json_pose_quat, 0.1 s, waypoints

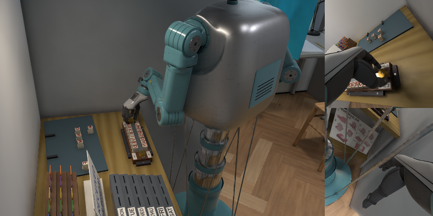R 161 -150 -5, -11 -10 -99, 76 63 -15, 96, tips 15 -12 123, 21 106 124, 4 106 125. L 332 201 48, 0 0 -100, -6 -100 0, 19, tips 16 -23 124, 15 -70 125, 6 -44 70. Base. Camera -578 987 869, 57 -63 -53, -71 -70 7
{"right": {"position": [0.161, -0.150, -0.005], "rotation": [0.030, -0.423, -0.903, 0.069], "gripper": 0.096, "thumb": [0.015, -0.012, 0.123], "index": [0.021, 0.106, 0.124], "middle": [0.004, 0.106, 0.125]}, "left": {"position": [0.332, 0.201, 0.048], "rotation": [0.001, -1.000, 0.029, -0.001], "gripper": 0.019, "thumb": [0.016, -0.023, 0.124], "index": [0.015, -0.070, 0.125], "middle": [0.006, -0.044, 0.070]}, "base": [0.000, 0.000, 0.000]}

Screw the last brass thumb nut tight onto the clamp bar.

{"right": {"rotation": [0.032, -0.425, -0.902, 0.070]}, "left": {"position": [0.332, 0.202, 0.048], "rotation": [0.000, -0.999, 0.035, 0.001], "gripper": 0.018, "thumb": [0.015, -0.024, 0.124], "index": [0.015, -0.068, 0.125], "middle": [0.006, -0.044, 0.074]}}
